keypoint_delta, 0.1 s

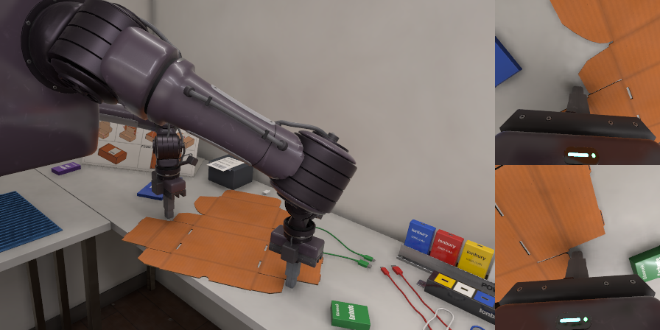R 146 574 751, 0 100 0, 86 0 -51, 0. L -183 574 1025, 2 100 2, 66 0 -75, 0. Base. Camera 1387, 3 37 93, 100 -8 0

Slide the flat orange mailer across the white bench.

R497504501501499501501499501 L500503497504500497498500503
